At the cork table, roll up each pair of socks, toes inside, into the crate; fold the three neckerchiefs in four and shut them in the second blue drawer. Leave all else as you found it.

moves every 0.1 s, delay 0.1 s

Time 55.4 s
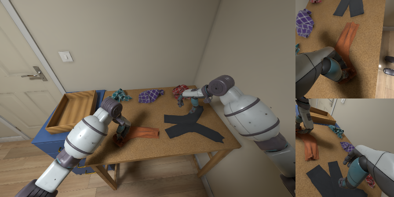C541 R558628376500600500435500576055t521520653i530596655m506596654e633617271 L454664347466585459446447435000t522449653i529428654m506430655e392637268 E494541

L506509507495499503500e502489518
L503505504498499502500
hold
L501501499
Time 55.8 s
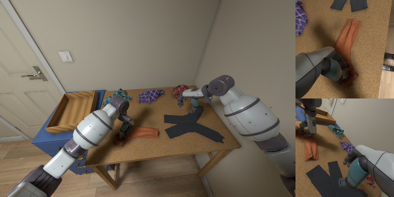C541 R558628376500600500435500576055t521520653i530596655m506596654e633617270 L456667351462579453450439439000t522449653i529428654m506430655e393632277 E494541

hold
hold
hold
hold
L500500500502501498500m500509496
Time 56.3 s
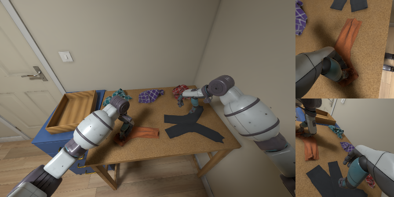C541 R558628376500600500435500576055t521520653i530596655m506596654e633617270 L457667351462579453450439438000t522449653i529428654m506430655e393632277 E494541

L501500501505501496500t502482493i500511497m500507497
L501500501508500494500t501496497i500505499m500502498
L500500500509500492500t500504500i500502501m500499500
L500500501509500492500t500509500i500497501m500495500
